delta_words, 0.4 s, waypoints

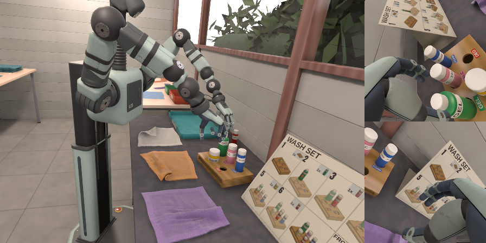R 129 324 733, 1 100 0, 100 -1 7, 49, tips 13 8 105, 20 70 105, 6 70 105, -8 34 55. L 224 381 1012, 2 100 -2, -63 3 78, 60, tips 12 -2 104, 20 -76 105, 5 -75 106, -9 -34 55. Base. Camera 578, 3 34 94, 100 -8 0

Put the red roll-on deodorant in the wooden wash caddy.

R right 0 open 1t500500500i500500500m500500500r500500500 L right 81 down 17 away 136 ccw 12 tipleft 1 open 1t500500500i500500500m500500500r500500501 B500500500
